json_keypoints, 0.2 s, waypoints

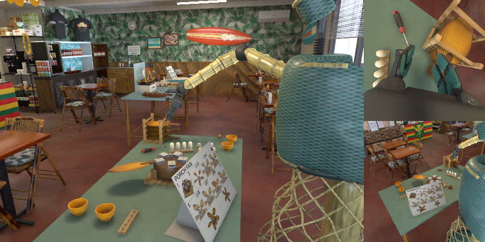R 961 -400 991, 43 7 -90, 37 -92 11, 54. Base. Camera 141 1298 1491, 38 -88 -27, -92 -39 -2
{"arm": {"points": [910.0, -408.5, 1099.4, 947.6, -365.9, 987.4, 975.3, -434.3, 995.2]}, "base": [0.0, 0.0, 0.000]}

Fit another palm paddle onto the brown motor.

{"arm": {"points": [931.0, -479.9, 1074.5, 977.9, -452.1, 961.4, 991.4, -524.0, 973.6]}}
